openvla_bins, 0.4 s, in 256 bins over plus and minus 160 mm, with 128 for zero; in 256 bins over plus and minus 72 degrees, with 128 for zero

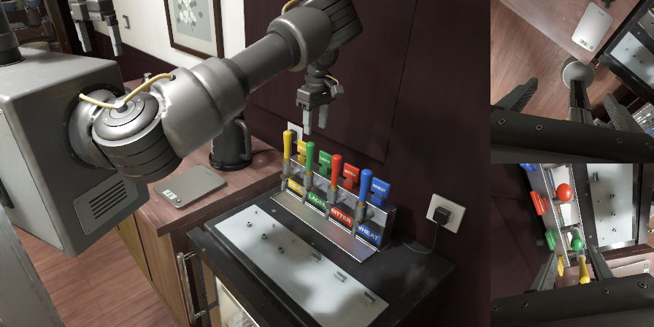R 197 -104 982, 5 84 53, -80 35 -49, 50. L -376 -301 910, 4 85 53, 86 23 -45, 110. Base. Camera 766, -4 -85 -53

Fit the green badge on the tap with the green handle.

82 149 94 128 128 128 115 128 128 128 128 128 128 255 128 128 128
